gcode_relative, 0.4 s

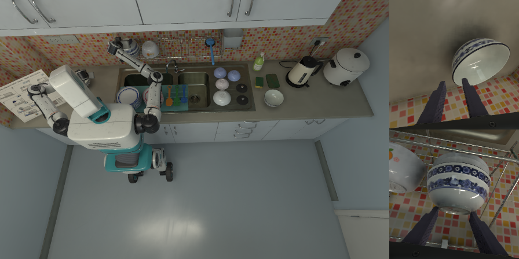R 725 -23 375, 85 -1 -53, 0 100 -1, 69. L 662 386 96, 60 33 -73, -24 94 23, 36. Base. Camera -401 -489 1350, 39 0 -92, -4 -100 -2

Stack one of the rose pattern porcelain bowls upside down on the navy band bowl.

T1 G91 G1 X2.2 Y2.6 Z-24.8 A-0.8 B0.3 C-0.1 S87.0
T2 G91 G1 X11.0 Y8.3 Z-24.9 A0.7 B-2.5 C-0.6 S0.0
